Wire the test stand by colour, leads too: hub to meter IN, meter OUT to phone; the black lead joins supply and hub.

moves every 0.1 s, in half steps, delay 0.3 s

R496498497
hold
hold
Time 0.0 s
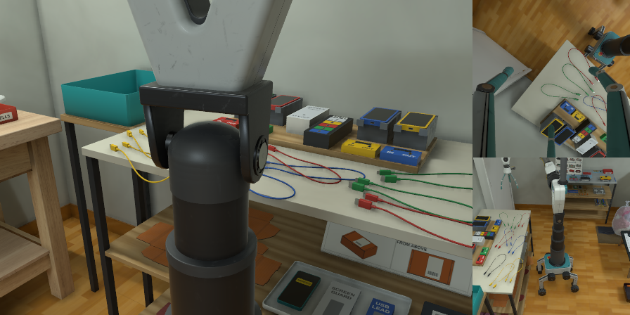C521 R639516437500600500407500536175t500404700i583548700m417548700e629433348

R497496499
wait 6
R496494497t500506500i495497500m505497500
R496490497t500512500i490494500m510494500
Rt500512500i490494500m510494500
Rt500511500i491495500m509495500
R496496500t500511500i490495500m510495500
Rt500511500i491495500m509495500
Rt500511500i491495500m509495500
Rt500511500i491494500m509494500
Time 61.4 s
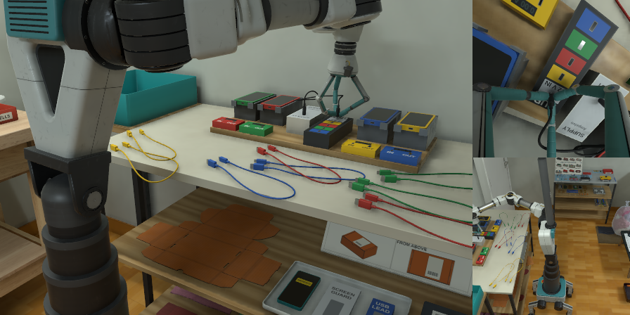C521 R573589551498600505416496554007t500489668i509506667m493505667e551501459

R496502497t500504498
R496506497
R496508497
R497510499
R497510499t500505498i495496498
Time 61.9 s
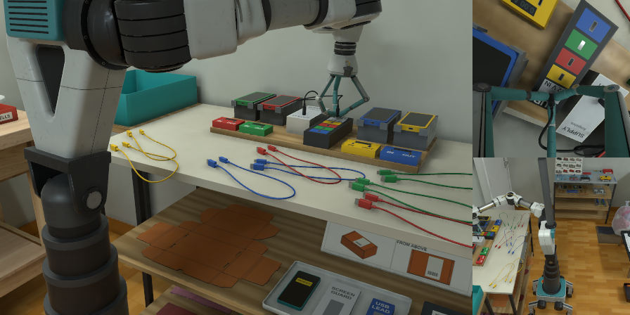C521 R573589551498600505416496554007t500490667i508506667m493505666e551501458

Rm504497498
Rt500506498i494495498m505497498
hold
hold
R496508497504498498500t500505498i495496498m504497499
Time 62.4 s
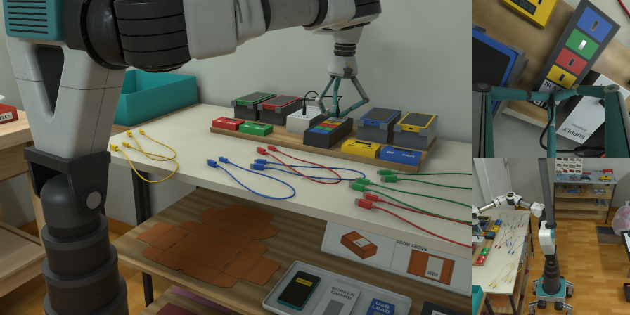C521 R573590551498600505416496554006t500490667i508506666m493505666e551502459

R496510497506498499500t500504498m503497499
R497512495509500500500i496496498
R498514496509500500500
R498512496i495496498
R496510497503500501500t500506498i494495497m505496497
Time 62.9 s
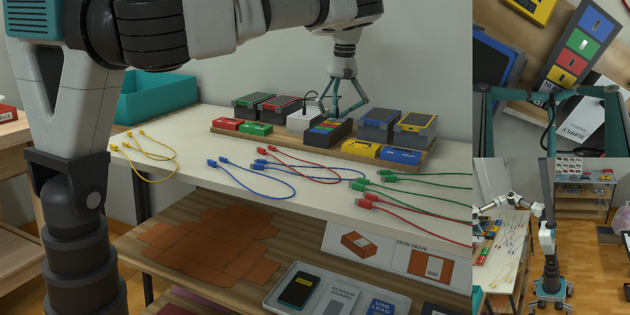C521 R573590551499600508415495553006t500490666i508506666m493505666e553502456

Ri493494497m506495497
hold
hold
R499512498497500506500
R499516498496500513500
hold
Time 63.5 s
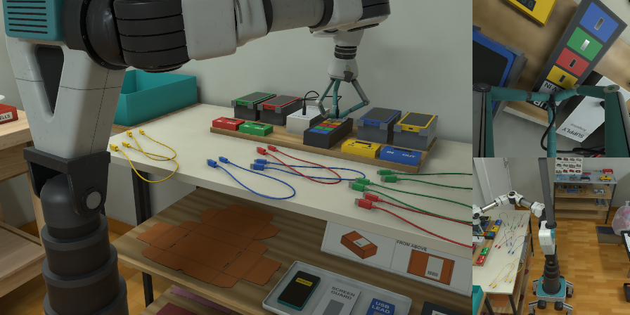C521 R573591551499599511416493553006t500491666i508506666m493505666e554502454

hold
R496514497
R496514497498500501500
hold
Rm507495497
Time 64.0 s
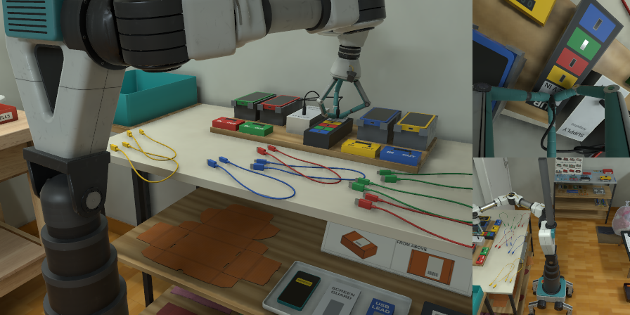C521 R573591551493599510416489553006t500491666i508507666m493505666e553503456

hold
hold
R496516497504500498500
R496518497510500497500
hold
hold
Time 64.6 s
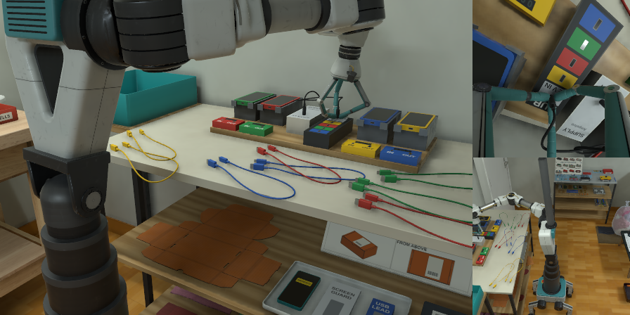C521 R573591551493599510416489553006t500491666i508507666m493505666e553504456

R496516497t500506498i492493496
hold
hold
R496516497497500504500t500507498
R496518497496500505500
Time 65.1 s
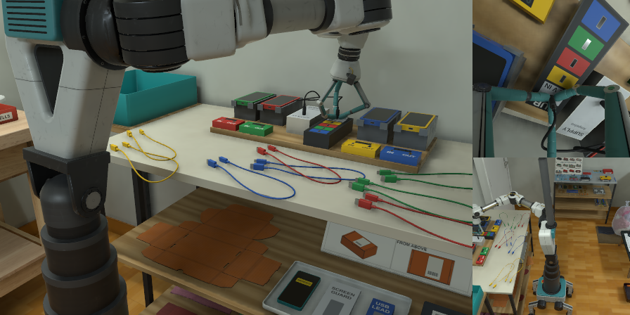C521 R573591551495599515416488553006t500491665i508507666m494505665e555504452

hold
hold
hold
R495520496
R496522497499500498500
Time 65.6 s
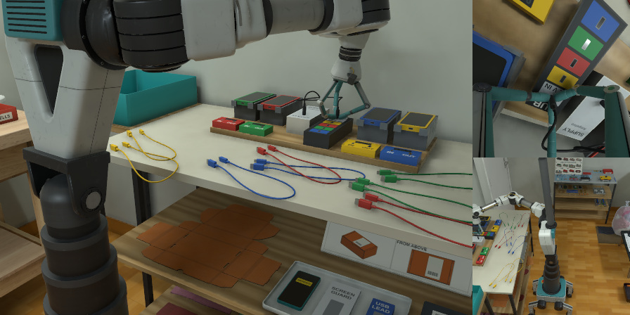C521 R573592551493599513416487553006t500492665i508507666m494505665e554504454

hold
R495520498
hold
hold
R495522498493500495500t500507497i492492496m507494497
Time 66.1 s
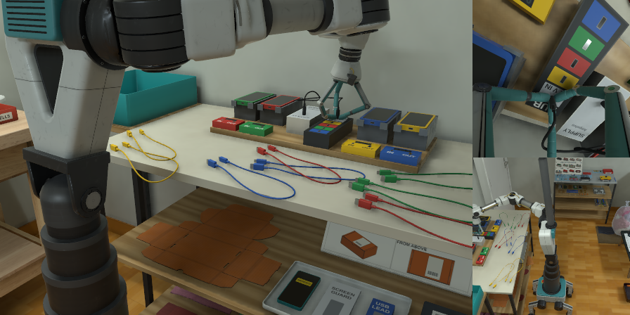C521 R573592551494599513416487553005t500492665i508507665m494505665e554504454

R496522497490500489500
R495522498491500491500
Rt500509497i490491496m509493497
Rt500510496i489491495m511493495
Ri488490494
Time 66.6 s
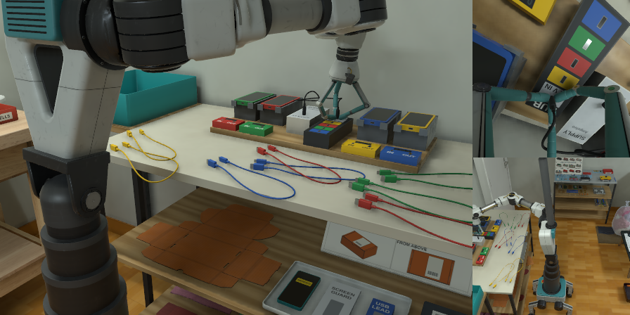C521 R573592551497599510416492553005t500491665i507507665m494505664e554504455

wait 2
R496510497
R496500497500500500500i489491495m510493496
R496498497
Re500494500
Rt500506497i493493496m506495497
Rt500499500i500497500m498500500
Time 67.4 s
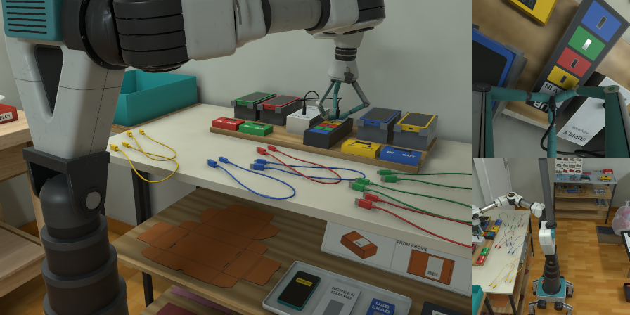C521 R573592551498600509416494553005t500491665i507507665m494505665e553503456

Rt500494502i505500502m493503502
R497502499t500494502i506501502m493503502
R497500499t500495502i506501502m494503502
Rt500494503i503501501m498501501
R497500499496500500500i502501500
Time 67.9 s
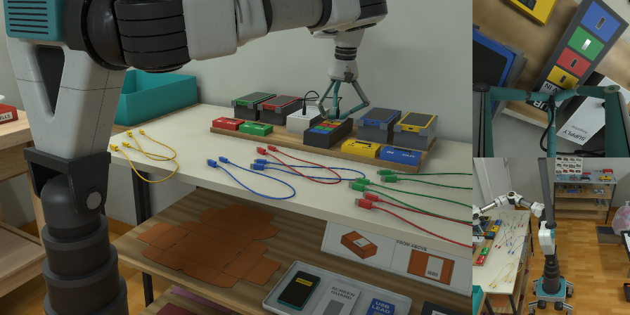C521 R573592551498600509416494553011t500488666i510507667m490506667e553502456

R498502496490500498500
R498502496487500498500t500496503i500500499
R498498496486500498500i499500500
R498490496490500498500
R498482496
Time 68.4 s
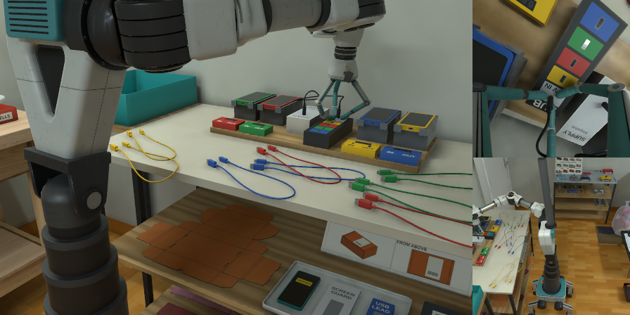C521 R573592551499600507416495553019t500485667i514508668m486508668e552502457

R496474497497500499500t500498501
R496470497t500501499
R496478500t500503498
Rt500505498i498498500m503498499
Rt500506499i496497500m505497500
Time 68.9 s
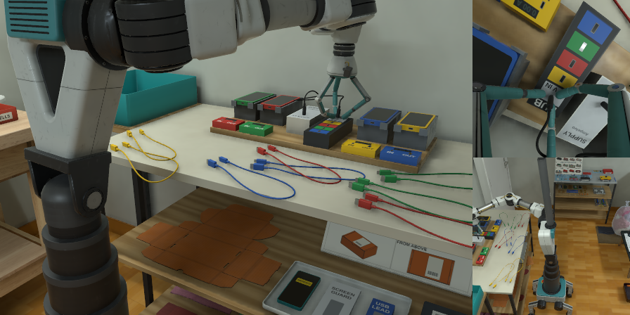C521 R573590550499600500415499553021t500481670i514508667m486508668e550501461

R499500498t500505500i496497500
Rt500505500i496498500m504498500
Rt500499500i495498500m500500499
R496500497i496498500
Rt500503499i498499499m502498499
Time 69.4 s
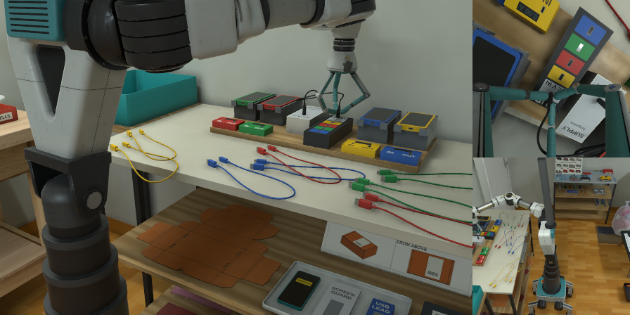C521 R573587550499600500415500553011t500488668i510505667m490506668e549500462

Rt500508496i495497496m508495496
Rt500510494i492496494m511494494
Rt500509495
hold
hold
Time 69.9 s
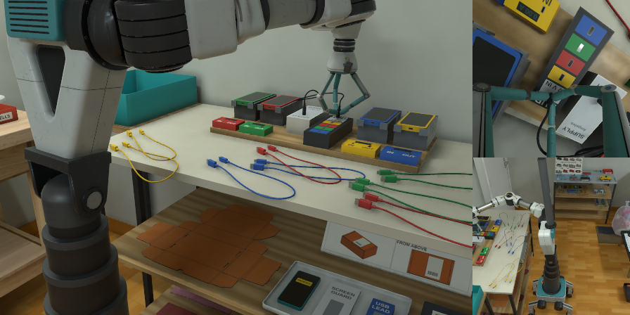C521 R573588550499600500415500553006t500490667i506504667m491506667e549501461

R497500499503500496500t500509495i491494494m511492494
R496504497506500495500m512492493
R495508496508500494500i490494494
R495510496508500494500t500510494i489493493m513491492
Rt500512493i488492492m515490491
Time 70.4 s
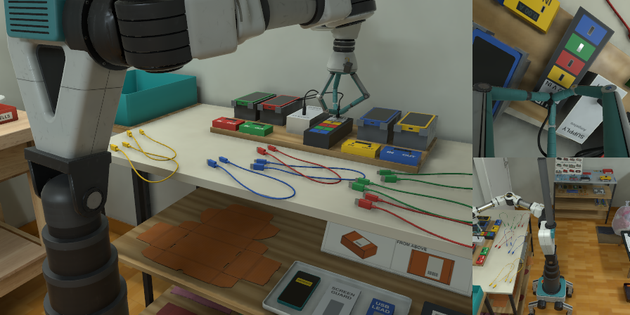C521 R573588550500600501415500553006t500491667i506504667m491506667e550500460

Rt500513492i486492491m516489490
R499508498
hold
hold
R501510497503500505500
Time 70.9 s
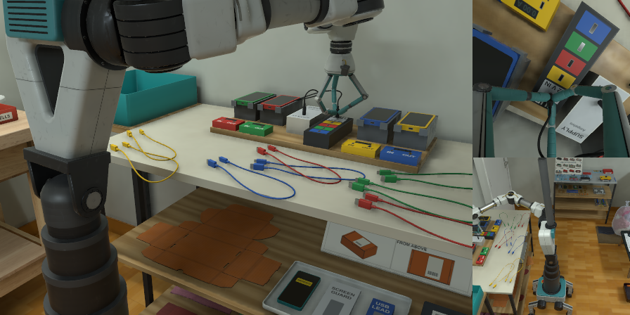C521 R573588550504600505415501553005t500492665i506505666m491507667e552500457

R503512496506500512500
R503514494507500519500
R503514494507500519500
hold
hold
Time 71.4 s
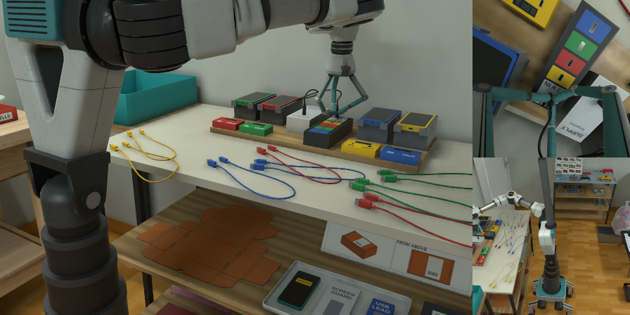C521 R573588551501600507415497553005t500492665i505505665m490507667e553501456

hold
hold
R500516496503500501500t500513493i485489490m519487488
R500518496509500500500i484489489m520487487
R501520493512500501500e516506471
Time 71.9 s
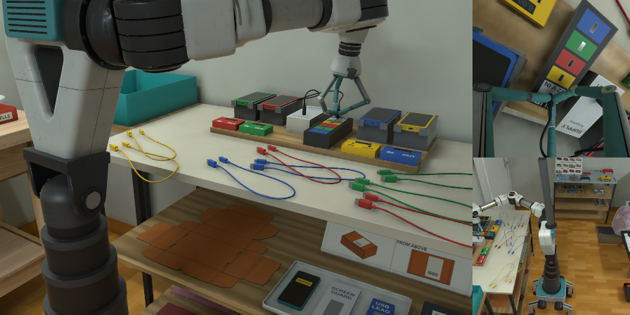C521 R573589551493599511416489553005t500493664i505505665m490507667e554502454

R499522494512500501500t500513493
R499522494507500501500
hold
hold
hold
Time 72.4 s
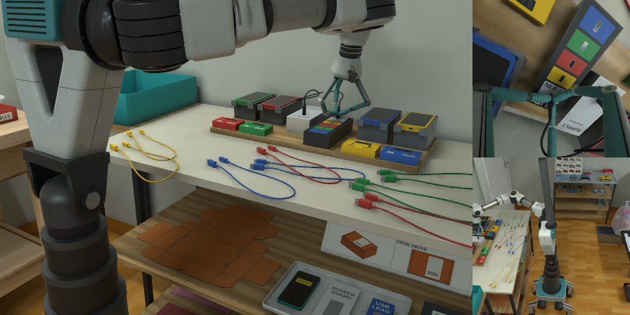C521 R573590551494598518416485552005t500493663i506505665m491508667e557502449

R501514497
R501516497
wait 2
R499508498
R498502496
R498500496
Ri484489490
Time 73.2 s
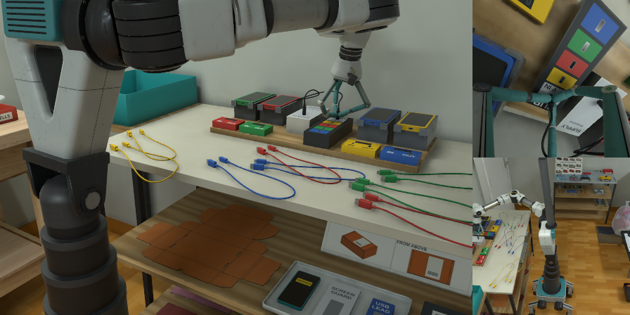C521 R573590551494598519416485552005t500493663i506505665m491508667e557502448

R498498496t500507496i490493493m514490490
Rt500497501i501499499m503496497
R499498498t500489504i509504502m495501500
R499496498t500494504i506503502m497499500
R498488496t500491503i510505503m492501501
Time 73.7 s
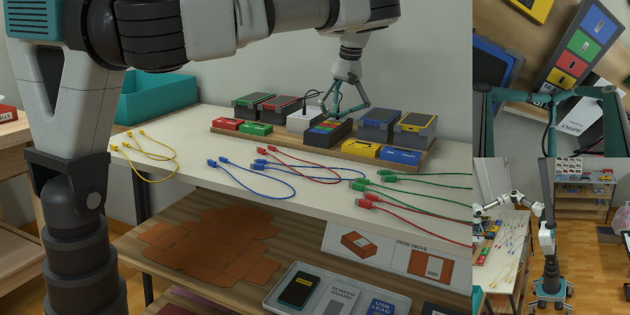C521 R573590551494598518416485552006t500492664i506504666m491508667e557502448

R496476497t500494500i507504500m492503500
R495460498i505503500m492504500
R494448497t500499500i501501500m499501500
R492434493t500495500i504503500m497502500
R490424489i505503500e499464485
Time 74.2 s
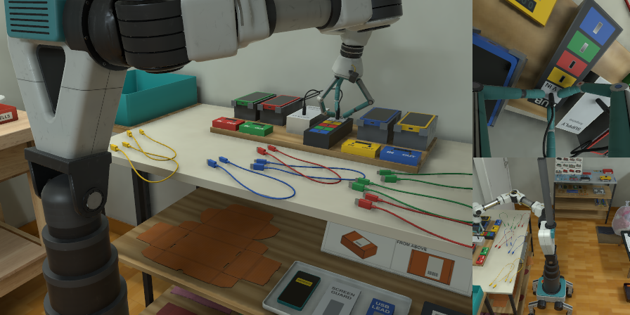C521 R573588550493598518416485552029t500480668i518510667m481510667e557502448

R491424487t500496500i504502500m497502500
R491432487500500500500
R493456490
hold
hold
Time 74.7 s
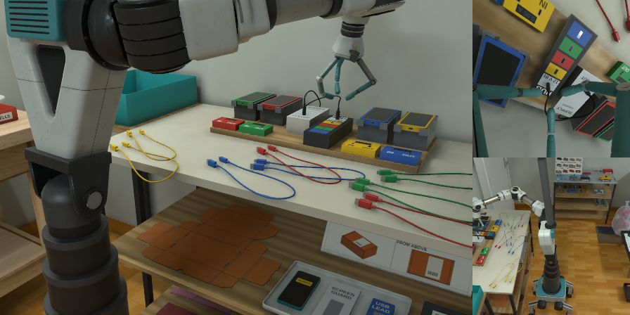C521 R572572548494598519416485552039t500474668i523513668m477513668e557494444

hold
R496482500
R496470500
R497472499
hold
hold
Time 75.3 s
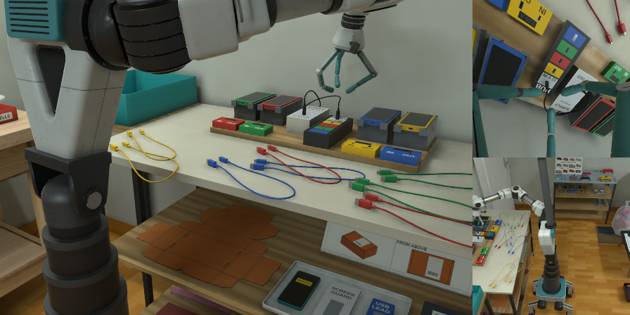C521 R571568548493598518416484552040t500474668i523513668m477513668e557492444

R497498499
hold
Rt500499500
Rt500491510i507504510m493504510
Rt500469525i525514525m475515525
Rt500447529i546526529m455527529
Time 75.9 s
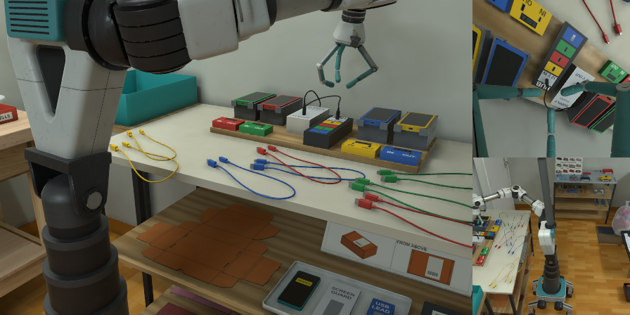C521 R571566548493598519416484552040t500474668i523513668m477513668e557491444

Rt500449519i549528519m451528519
Rt500471506i531518506m469518506
Rt500485500i513508500m487507500
hold
hold
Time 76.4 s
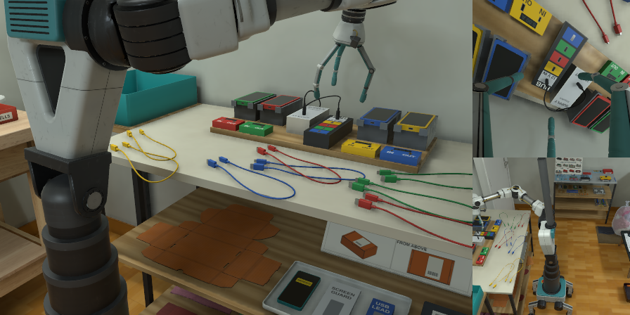C521 R571566548493598519416484552150t500419700i571541700m429541699e557491444

R463484499499516503500t500503500i497498500m502499500
R426472500496532505500t500509500i492496500m507496500e493474504
R382470503492548506500t500511500i490494500m510494500
R353478504490556507500t500511500i490494500m510494500
R337490504490560507500t500511500i490494500m510495500e479468525
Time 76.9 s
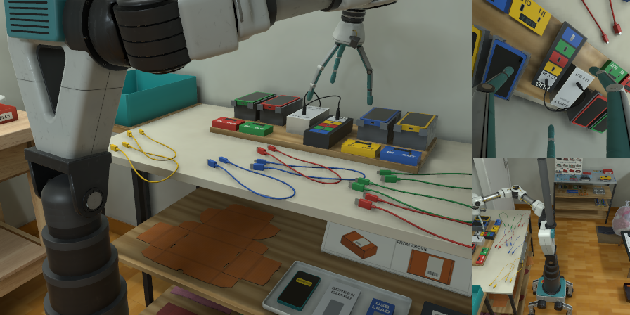C521 R570565548493598518417484554175t500405700i583548700m417548700e557491443

R335498503490562507500t500511500i490494500m510495500e472464533
R333502504490562507500t500511500i490494500m510495500
R333510504490562507500t500511500i490494500m510494500
R335516505492560506500t500511500i490494500m510494500e457476556
R337522504492560506500t500511500i490494500m510494500e449476563
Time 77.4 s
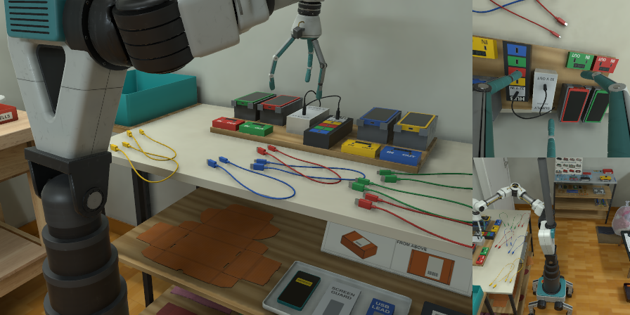C521 R537562550496599515451485586135t500426700i564537700m436537700e552481449

R336524502494560505500t500511500i490494500m510494500e442476566
R337528504494560505500t500511500i490494500m510494500e434482573
R337528504494560505500t500511500i490494500m510494500e426484575
R337528504493560504500t500512500i490494500m510494500e415486578
R336528502493560504500t500512500i490494500m510494500e406488579
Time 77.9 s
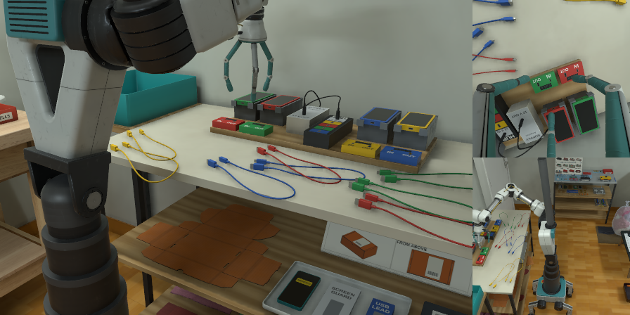C521 R501566551497599510495490599098t500445700i548527700m452528700e539475464

R337526504493560504500t500512500i489494500m510494500
R337526504495560503500t500512500i489494500m511494500
R337528504495560503500t500513500i489494500m511494500e385502569
R337528504494560501500t500513500i489494500m511494500e374506566
R339528503496558500500t500502500i495497500m506496500e372510558
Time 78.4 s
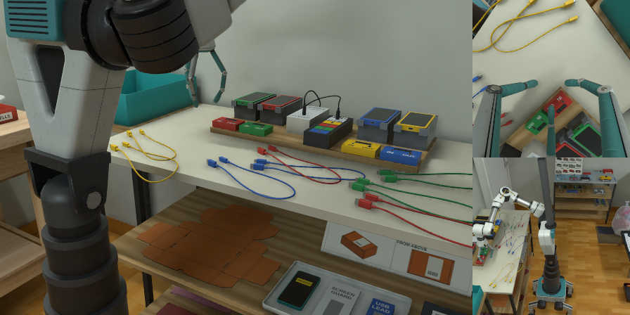C521 R465573553498600506539495592060t500464700i531518700m468519700e518472482

R346530504496556500500t500509497i490494497m510494497e375518550
R363534502496552500500t500504500i498499500m502499500
R399538501498542501500t500504499i495497499m504497499e422536532
R435542500498530501500t500512496i484491494m517490494e458550527
R468530499t500502499i497498499m503498499e486540516
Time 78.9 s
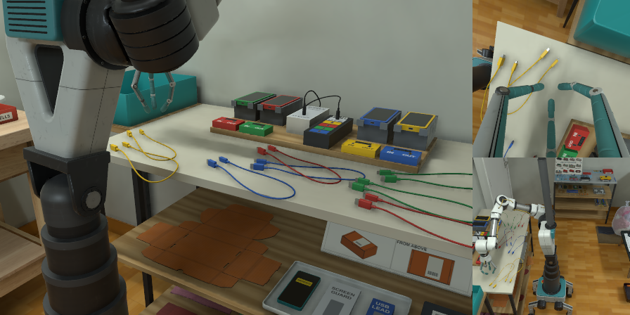C521 R434579554500600502572499569031t500477699i519511699m481511699e495473493

Rt500510498i490494497m510494497e498526510
Rt500493503i510506504m490506504
hold
hold
Ri503502501
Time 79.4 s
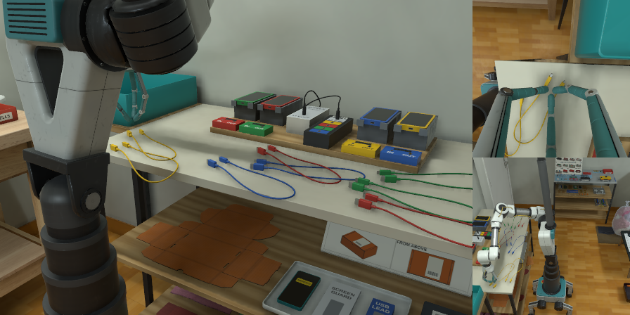C521 R419587555500600500585500552004t500490697i506503696m493504696e485481499

hold
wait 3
R502500499
hold
hold
hold
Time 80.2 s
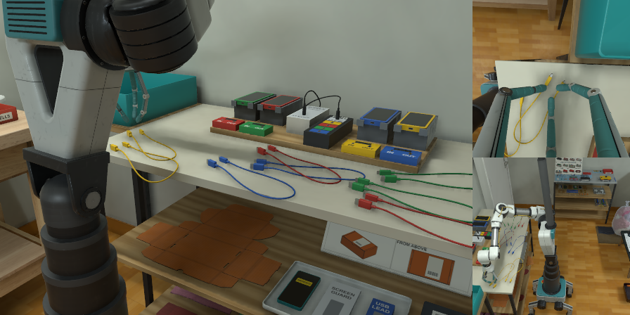C521 R419586555500600500585500552024t500482699i516509699m484509699e485481499

R497494468502490499500
R497488434502478499500
R496482398500466500500
R497480377500458500500e541456474
R497484377499456498500
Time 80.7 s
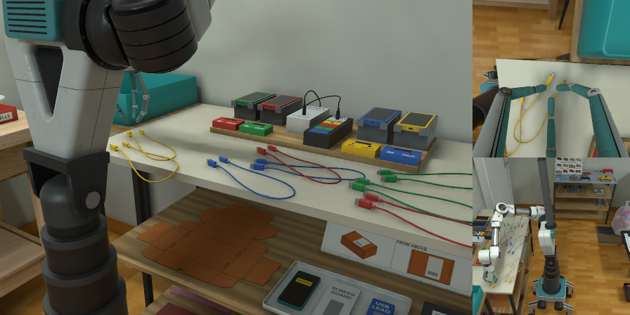C521 R419586550500600501582500557024t500482699i516509699m484509699e487479498

R496490389499460498500
R498508418497468499500
R497522447498478501500
R498522474498486501500
hold
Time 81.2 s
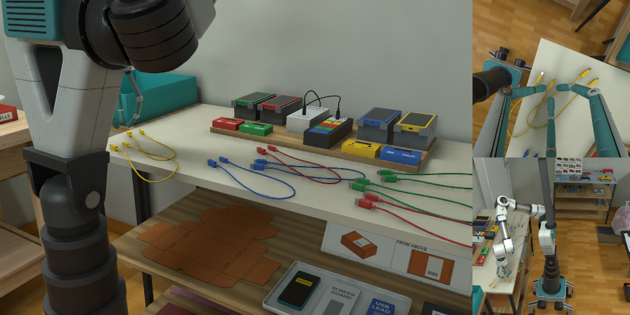C521 R418583528501600501563499577024t500482699i516509699m484509699e493471493

hold
hold
hold
hold
hold
hold
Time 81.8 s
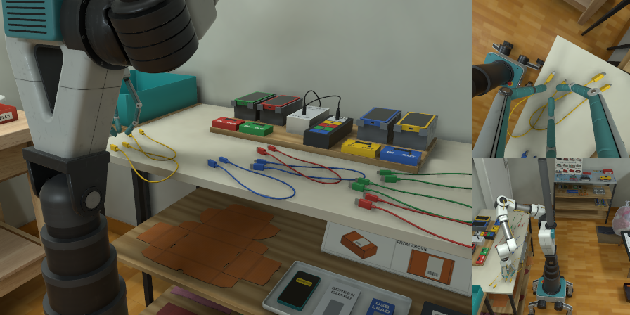C521 R418587523500600500557500582024t500482699i516509699m484509699e494472493

hold
hold
R496498500
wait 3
R484524499500512500500
R471546497500522500500
R470560498499524498500e458524520
R477554499500516500500
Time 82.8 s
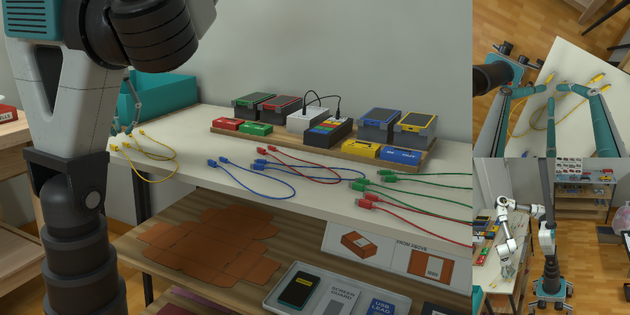C521 R418588523500600500558500581024t500482699i516509699m484509699e494473494

R488534499
R495516498
hold
hold
hold
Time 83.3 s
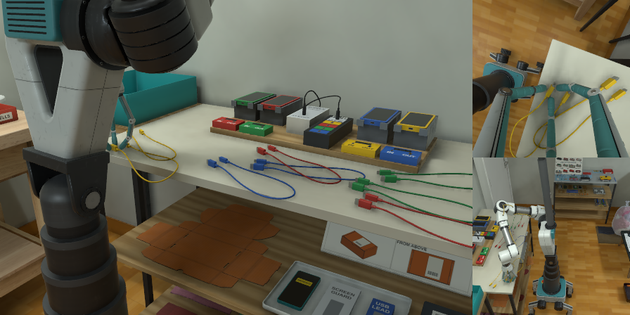C521 R414598523500600500567500574024t500482699i516509699m484509699e487477497

Rt500502500i498499500m502499500
Rt500504500i496498500m504498500
Ri496498500
Rt500504500i496498500m504498500
Rt500504500i496497500m503498500
Rt500504500i496497500m503498500
Rt500499500i496497500m499500500
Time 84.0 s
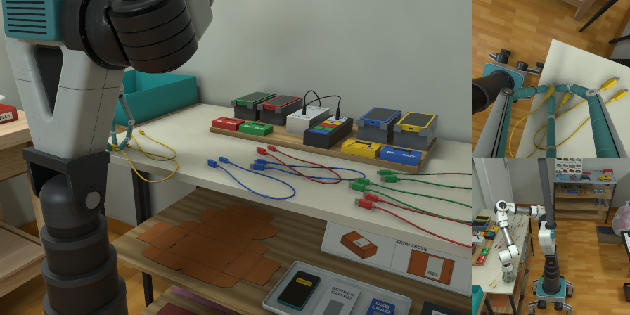C521 R413598523500600500567500574016t500486699i512508699m487507699e487477497

Ri495497500m499500500
Ri495496500
Rt500505498i497498498m504497498
Rt500510497i494495496m510495497
Rm509495497
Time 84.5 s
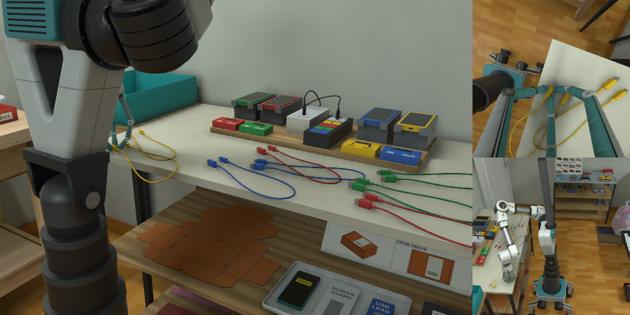C521 R413598523500600500567500574012t500485700i507505700m488507699e487477497

Ri495494497m504496498
Rt500506498i496493497m501495499
hold
Rt500507498i494495497m504496498
hold
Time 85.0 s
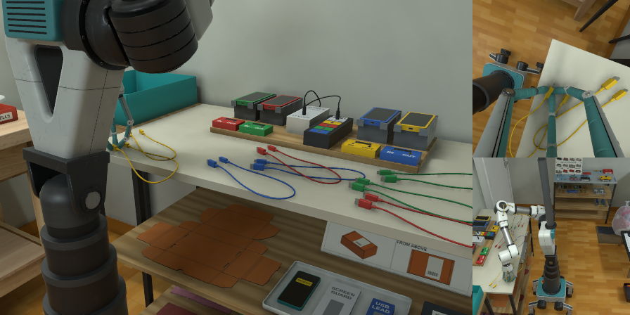C521 R413598523500600500567500574006t500488699i506505699m494505698e487477497

hold
R513466500500492500500t500512497i490491496m510493496
R533436499500482500500t500518494i483487492m517489492
R578428498500466500500t500518493i483486491m518489491
R617444495499452498500t500518493i483486491m517488492e615476453
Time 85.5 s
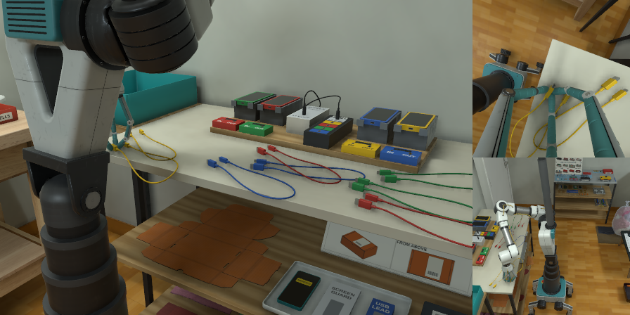C521 R414598523500600500567500575006t500488699i505505698m493505698e487477497

R648462497499446498500e630486443
R656474497499442498500i483485491e635494434
R658480496499442498500e633502426
R657482494499442498500e625504419
R657482494499442498500e617512414
